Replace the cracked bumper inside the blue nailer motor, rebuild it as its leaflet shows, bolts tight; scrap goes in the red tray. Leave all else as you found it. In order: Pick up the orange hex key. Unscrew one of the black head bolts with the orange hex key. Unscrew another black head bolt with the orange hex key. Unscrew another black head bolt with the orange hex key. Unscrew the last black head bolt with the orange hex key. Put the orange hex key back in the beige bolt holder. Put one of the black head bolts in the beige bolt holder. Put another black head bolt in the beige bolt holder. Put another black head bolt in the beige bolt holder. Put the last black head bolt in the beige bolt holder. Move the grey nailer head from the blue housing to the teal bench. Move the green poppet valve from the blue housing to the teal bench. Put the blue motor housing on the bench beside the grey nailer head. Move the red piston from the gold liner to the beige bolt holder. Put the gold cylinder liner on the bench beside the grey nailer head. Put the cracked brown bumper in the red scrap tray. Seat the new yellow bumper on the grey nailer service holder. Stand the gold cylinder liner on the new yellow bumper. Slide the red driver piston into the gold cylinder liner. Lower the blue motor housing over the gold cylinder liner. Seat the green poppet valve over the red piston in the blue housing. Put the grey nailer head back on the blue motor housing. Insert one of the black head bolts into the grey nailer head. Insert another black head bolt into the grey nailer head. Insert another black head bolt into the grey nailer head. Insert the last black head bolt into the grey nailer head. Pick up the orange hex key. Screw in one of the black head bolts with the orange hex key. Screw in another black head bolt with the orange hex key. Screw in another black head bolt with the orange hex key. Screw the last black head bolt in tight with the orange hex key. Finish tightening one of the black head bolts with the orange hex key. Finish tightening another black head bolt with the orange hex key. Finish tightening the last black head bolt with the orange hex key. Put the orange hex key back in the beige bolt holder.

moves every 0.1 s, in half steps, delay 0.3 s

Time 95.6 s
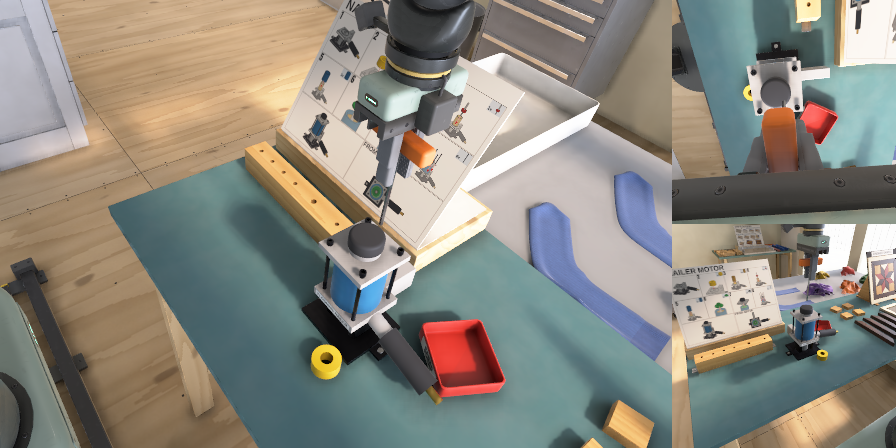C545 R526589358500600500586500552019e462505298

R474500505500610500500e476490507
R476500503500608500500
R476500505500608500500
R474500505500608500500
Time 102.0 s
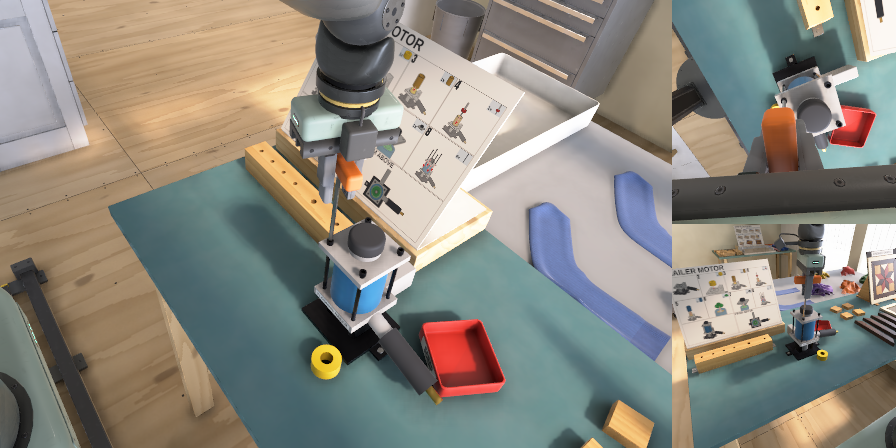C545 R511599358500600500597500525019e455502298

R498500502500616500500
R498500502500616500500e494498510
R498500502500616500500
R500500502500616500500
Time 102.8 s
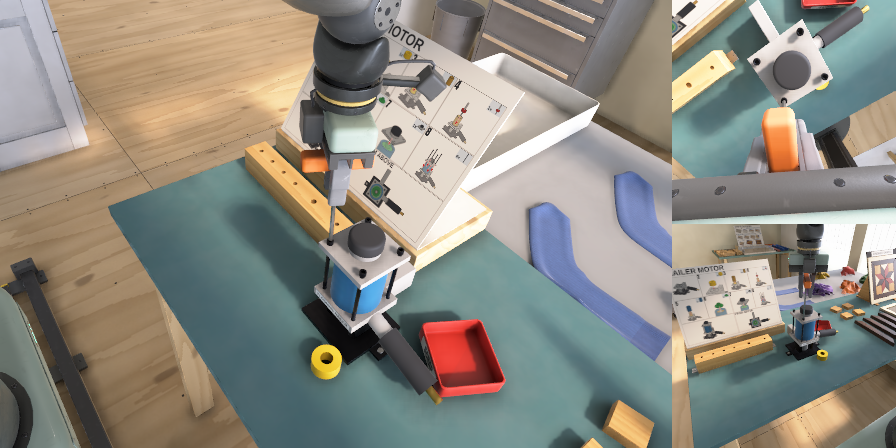C545 R510599359500600500506500400019e450500305

R502500502500616500500
R502500502500616500500
R502500500500616500500
R502500500500610500500e496500504
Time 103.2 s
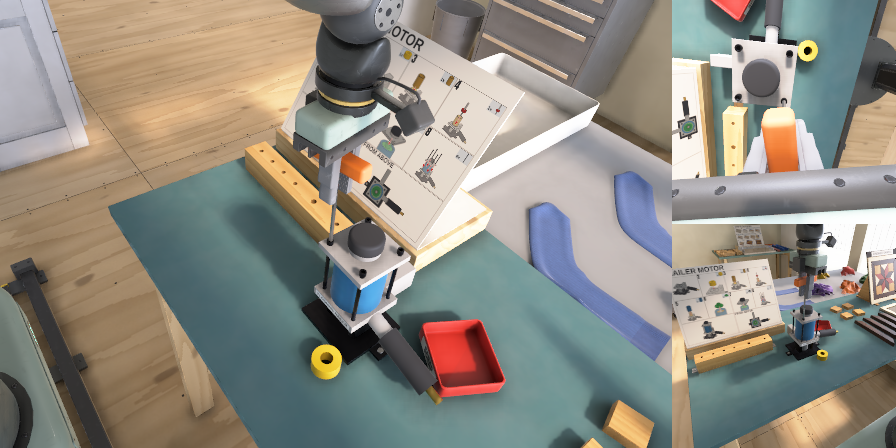C545 R510599359500600500426500432019e448500308

R500504500500568498500
R500510498
R500508500500504500500
hold
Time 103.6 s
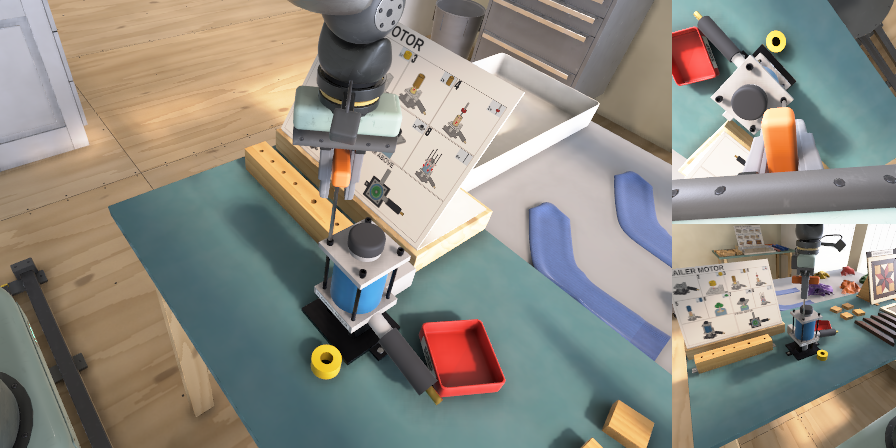C545 R511599360500600500400500507019e447500310

hold
R498502500500450500500
R498502500500400500500
R498502500500384500500
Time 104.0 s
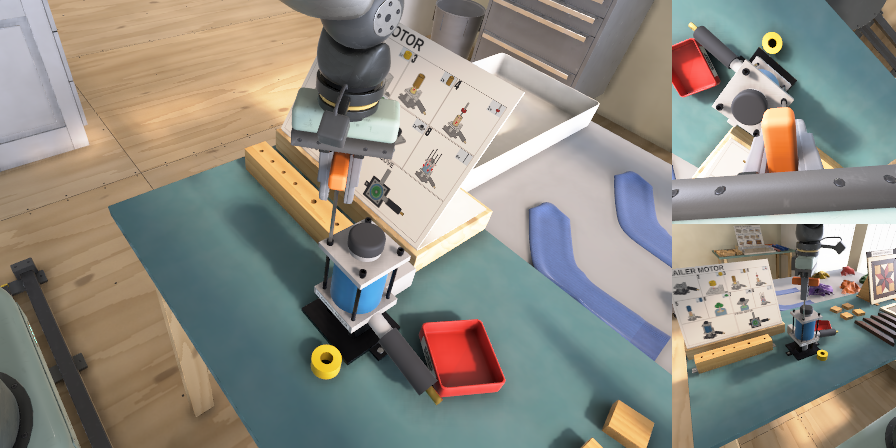C545 R511600360500600500401500512019e447500310

R498502500500382500500
R498502498500382500500
R500502498500382500500
R500502498500382500500e514502484
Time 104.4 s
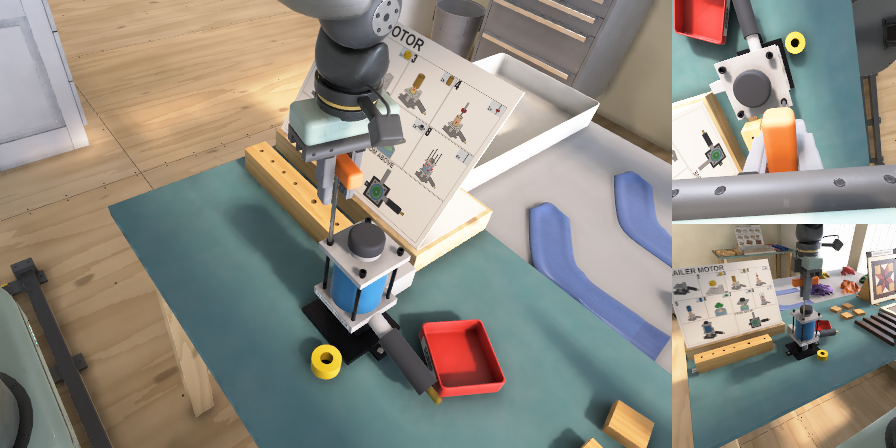C545 R510600359500600500416500446019e448500309

R500502498500382500500
R500502498500382500500
R500502498500382500500
R502502498500384500500
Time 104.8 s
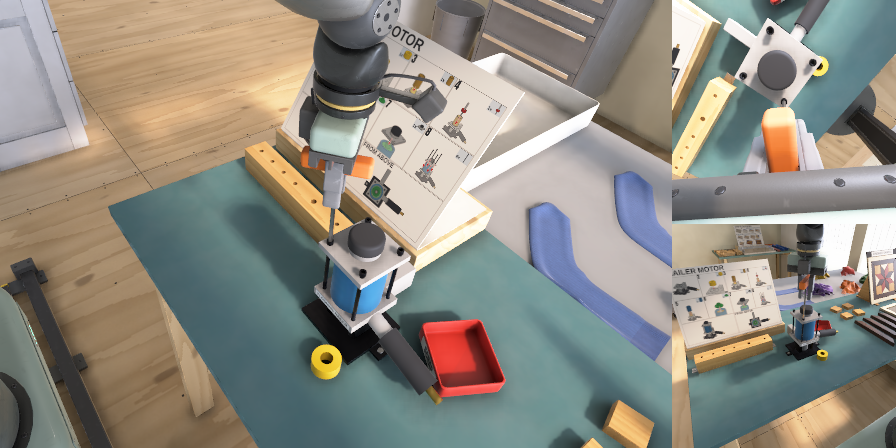C545 R510600359500600500489500401019e449500306

R502502498500384500500
R502502500500384500500
R502502500500384500500e517506480
R502502500500382500500
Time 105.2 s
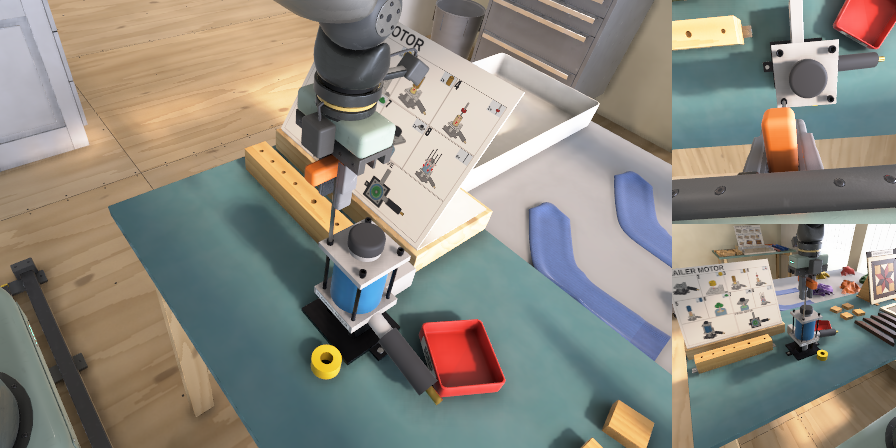C545 R510600358500600500570500429019e452500303

R502502500502382500500
R502502500502384500500
R502502502500384500500
R502502502500384500500e529514473
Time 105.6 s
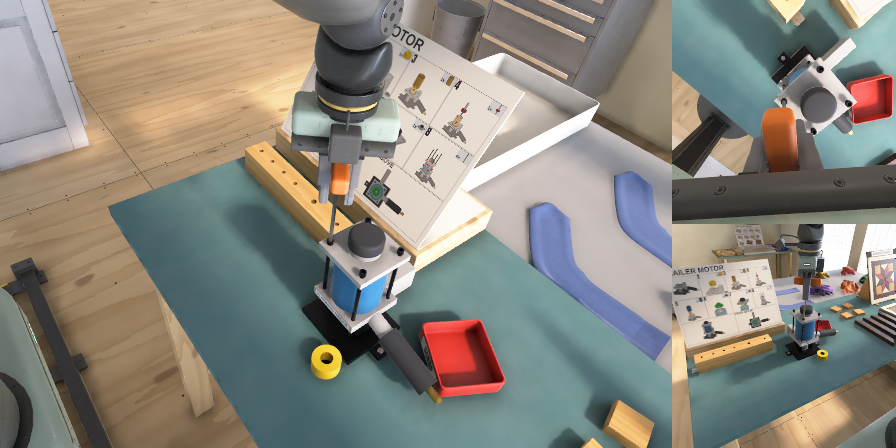C545 R510600358500600500600500509019e455501299

R502502502500384502500
R502502502502382502500
R500502502500382500500
R500502502500384500500
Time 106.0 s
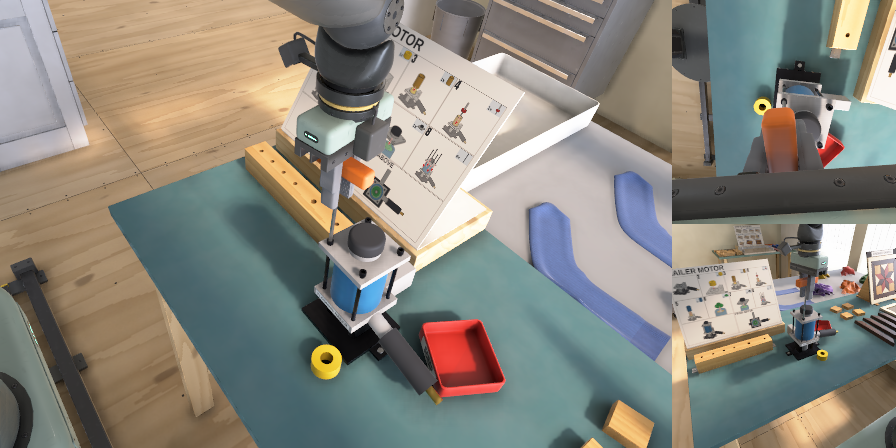C545 R511600359501600500556500583019e459503295

R500502502500392502500
R500494502500432502500
R500488500500484500500
R500490498500546500500
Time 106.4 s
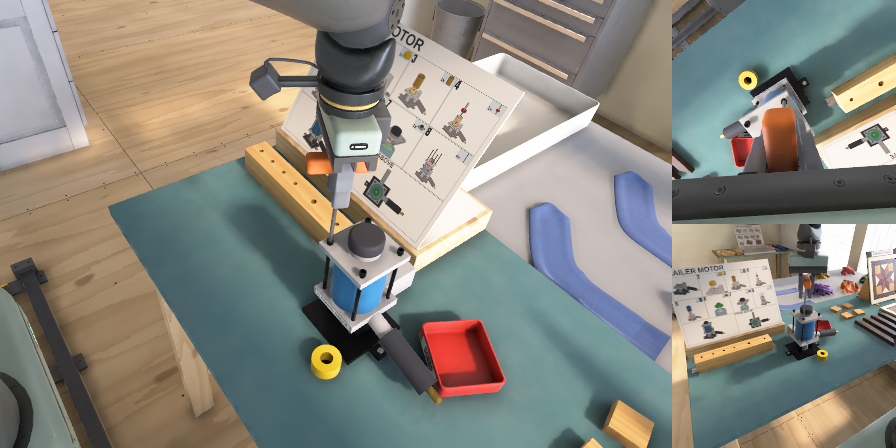C545 R511600359501600500472500596019e465507289

R500498498500594500500
R500500500500612500500
R498500498500616500500e473484525
R498500498500616500500
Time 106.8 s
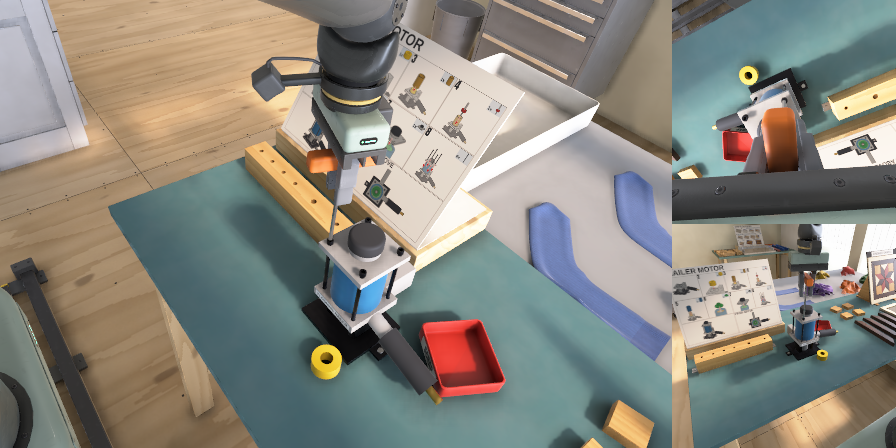C545 R511598359500600500478500597019e466507288

R498500498500616500500
R498500498500616500500
R498500498500616500500
R498498500500616500500
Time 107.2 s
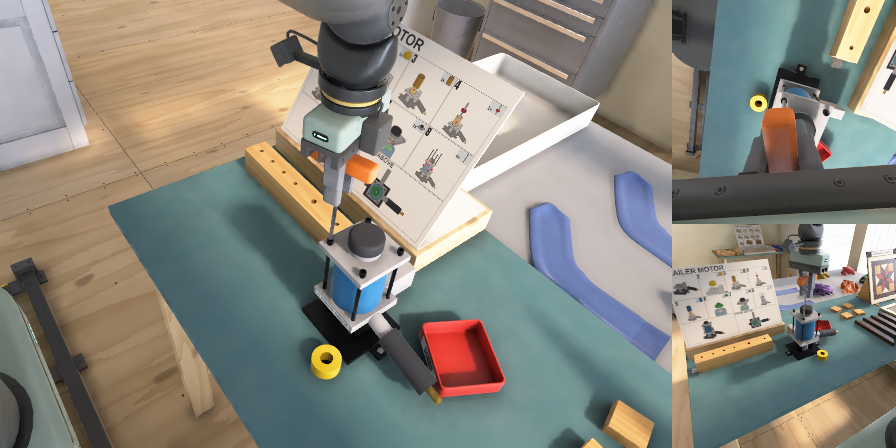C545 R511599359500600500561500579019e460503293

R498500500498616500500
R498500500498616500500
R498500502500616500500
R498500502500616500500e490496510
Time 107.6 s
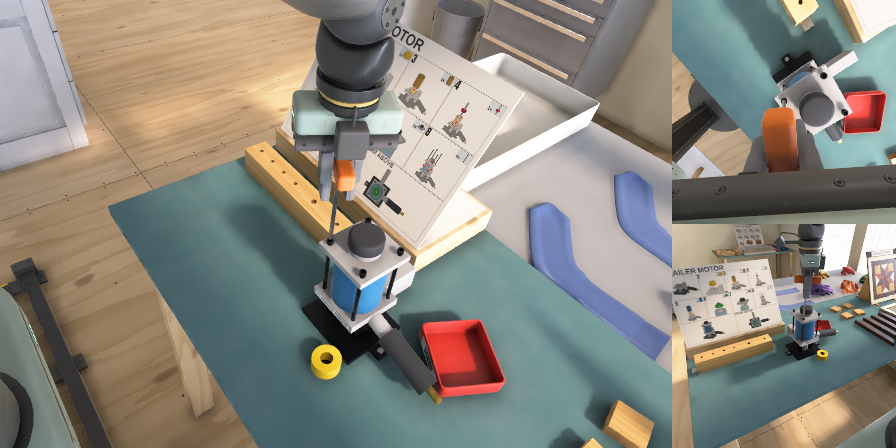C545 R510598358500600500600500503019e454501299

R498500502500616500500
R500500502500616500500
R498500502500616500500
R500500502500616500500
